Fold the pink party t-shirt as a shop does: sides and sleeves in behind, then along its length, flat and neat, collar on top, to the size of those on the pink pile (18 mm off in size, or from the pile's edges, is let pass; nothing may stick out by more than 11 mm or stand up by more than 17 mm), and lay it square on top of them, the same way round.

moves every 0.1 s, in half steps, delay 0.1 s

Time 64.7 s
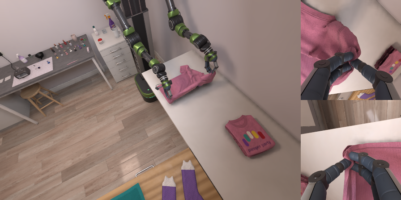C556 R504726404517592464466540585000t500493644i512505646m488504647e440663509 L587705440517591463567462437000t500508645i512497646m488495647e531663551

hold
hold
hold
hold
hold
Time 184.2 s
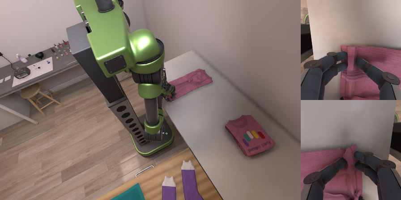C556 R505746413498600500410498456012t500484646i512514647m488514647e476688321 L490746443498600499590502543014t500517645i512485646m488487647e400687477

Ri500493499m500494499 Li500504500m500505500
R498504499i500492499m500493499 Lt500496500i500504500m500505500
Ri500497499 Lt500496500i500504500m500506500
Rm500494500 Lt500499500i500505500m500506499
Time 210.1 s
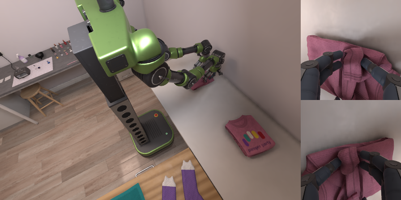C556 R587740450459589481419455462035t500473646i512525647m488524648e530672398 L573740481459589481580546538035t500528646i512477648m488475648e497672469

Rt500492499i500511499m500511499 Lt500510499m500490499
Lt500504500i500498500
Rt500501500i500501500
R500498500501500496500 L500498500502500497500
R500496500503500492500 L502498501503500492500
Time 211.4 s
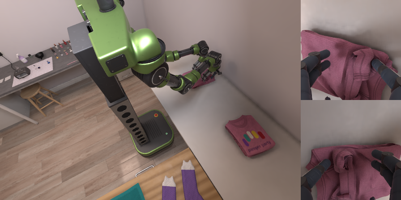C556 R589739452474596488414471459079t500451645i512548647m488547647e522679393 L575739482473596488586529541081t500550645i512452647m488452647e488679467

R502486501509500482500 L502486501510500480500
R503482500509500482500 L502482501509500482500
R502480501509500484500 L503480500506500485500
R500482500507500488500 L500482500505500486500
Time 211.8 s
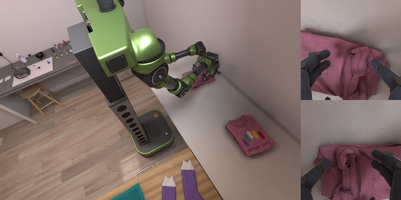C556 R590737452486599493411484458079t500451645i512548647m488547647e518683390 L576737483485599493589516542080t500549646i512452647m488452647e482683465

R500484500504500491500 L500484500504500491500
R498488499502500494500 L500490500505500494500
L500494500502500497500
hold
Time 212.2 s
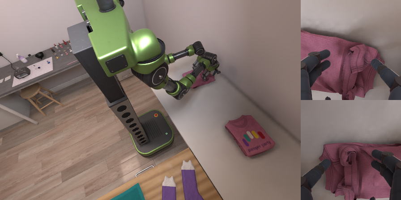C556 R591734452493600497410493457079t500451645i512548647m488547647e515685388 L577734483493600497590508543080t500549646i512452647m488452647e479685464

L498498499
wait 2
R496496499501500498500t500507500i500493500m500494500 L496496499t500494500i500506500m500506500
R494494498502502497500t500512500i500488500m500488500 L493492500501502496500t500489500i500511500m500511500
R488490499502502494500t500512500i500488500 L488488499502502494500t500489500i500511500m500511500
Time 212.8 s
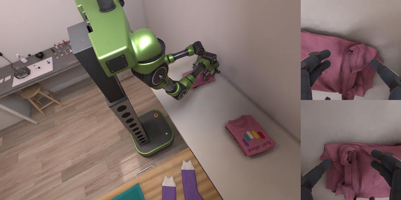C556 R591734452494600497410493457077t500452645i512547647m488547647e515685388 L577734483493600497590507543078t500548646i512453647m488453647e479685464

R485488496503502492500t500512500i500488500m500488500 L487486498503504492500t500488500i500512500m500512500
R480488497503504492500t500512500i500488500m500488500 L482488497503504492500t500488500i500512500m500512500
R478490496504504491500t500512500i500488500m500488500 L479488494504504491500t500488500i500512500m500512500
R476492495t500512500i500488500m500487500 L478492493503502492500t500487500i500513500m500513500
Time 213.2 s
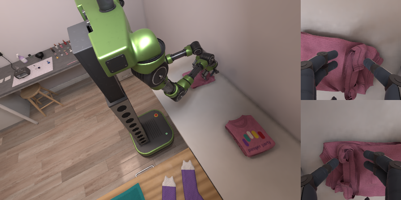C556 R589732452498600499409497458048t500468646i512532647m488532647e512687386 L575732483497600499591503541049t500533646i512467647m488467647e475687464

R476496492t500503499i500497499m500497499 L476496492t500497499i500502499m500502499
R477498490502500497500t500514496i500489497m500489497 L476498492t500490497i500508498m500508498
R476500489t500503500i500497500m500497500 L476500489501500498500t500496500i500504500m500504500
R477500488t500513496i500490497m500489497 L477500488
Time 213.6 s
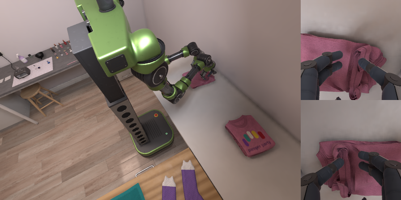C556 R585732451501600501409501459022t500481644i512520645m488520645e508689383 L571731482501600500592499540026t500521644i512478646m488478646e470689462

R477500488501500498500t500498502i500500501m500500501 L477500488501500498500t500499501i500503501m500503501
R477500488t500505499i500496499m500496499 L477500488501500498500t500489496i500509497m500509497
R477502488t500513495i500489497m500490497 L477502488501500498500t500499500i500501500m500501500
R478506489500500497500t500496501i500501501m500502501 L478504489500500497500t500502501i500500501m500500501
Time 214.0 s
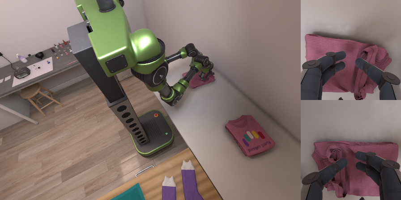C556 R581732449502600501409503459013t500486644i512516645m488516645e504691380 L567732480502600501592498540013t500515644i512484646m488484646e466691461

R482508491i500504502 L480508490i500497501m500497501
R484514491t500489504 L483514492
R488518493 L488518493
R491522496 L491522496
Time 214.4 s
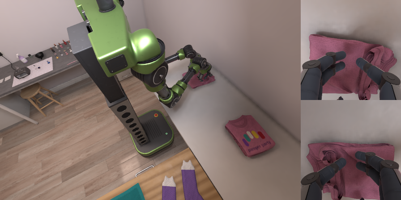C556 R578733448503600501409504459017t500482645i512517646m488517646e501692378 L564733478503600501591497540020t500519646i512482646m488482646e462692461

R492522497 L492522497
R494522498 L496522499
R497522498 L497522498
R498524499 L498522499
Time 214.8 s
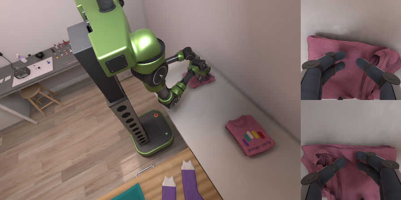C556 R577738447503600501409503459019t500481645i512518646m488518646e500692377 L563738478503600501592497540020t500519646i512482646m488482646e460692460

R498524499 L498522499
R500520500 L498522499
R498518499 L498520499
R498514499 L498516499
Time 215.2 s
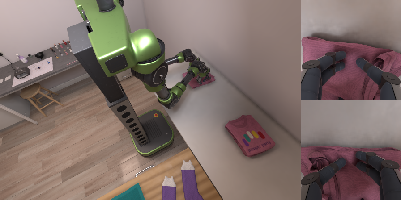C556 R577742447503600501409503459019t500481645i512518646m488518646e500692376 L563742478503600501591497540020t500519646i512482646m488482646e460693460

R498512499 L498510499
hold
L498502499
hold
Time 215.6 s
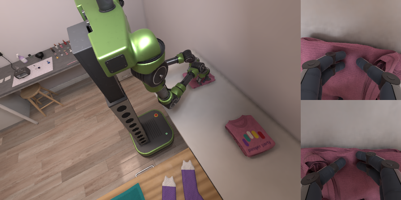C556 R577744447503600501409504459019t500481645i512518646m488518646e500692376 L563743478503600501591497540020t500519646i512482646m488482646e460693460

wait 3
Rt500499501m500500501
hold
R498502499 L497502500
hold
hold
Rm500501500 L500502500t500500499
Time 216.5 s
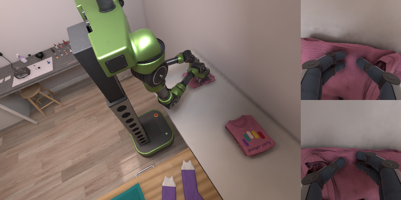C556 R577744447503600501409504459020t500481646i512518646m488517647e500692376 L563744478503600501591497540020t500519646i512482646m488482646e459693460

R500502500
Lm500500501
Lt500501500
Rt500500499 L498502499t500498500i500502500m500502500
Rm500501500 Lt500494498i500505498m500505498
R498502499 Lt500491497i500507498m500507497
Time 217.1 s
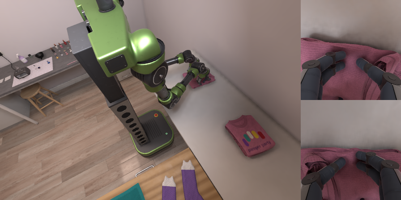C556 R577744447503600501409503459019t500481646i512518646m488518647e500692376 L563744478503600501591497540020t500519645i512482646m488482647e460693460

Rt500499500 Lt500494499i500505499m500505499
Lt500499500i500501500m500501500
Lt500502501
Rt500499501 Lt500502501i500499501m500499501
Ri500501501 Lt500502501m500499501
Lt500502501i500499501
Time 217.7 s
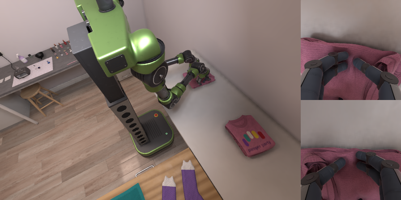C556 R577744447503600501409503459020t500481645i512518647m488518646e500692376 L563744478503600501591497540010t500514644i512487646m488487646e460693460

Rm500502501 Lt500502501m500499501
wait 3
Rt500496501i500503500m500505501 Li500499501m500498500
Rt500486500i500513499m500515500 L498502499t500513505i500487505m500487504
Rt500475499i500524498m500526499 Lt500535506i500463506m500465505
Rt500465497i500535497m500536497 Lt500555501i500444501m500446501
Rt500459495i500541495m500543495 Lt500550496i500446496m500450497
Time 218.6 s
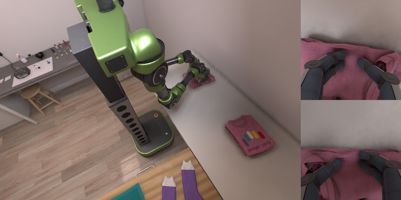C556 R577744447503600501409504459041t500470646i512528646m488528646e500692376 L563744478503600501591497540031t500526649i512478649m488477649e460693460

Rt500455492i500544493m500547492 Lt500546489i500447489m500453490
Rt500455488i500544489m500544489 Lt500542486i500445485m500465488
Rt500478496i500522497m500533489 Lt500544483i500438480m500476490
Rt500501504i500500504m500521491 Lt500545481i500432475
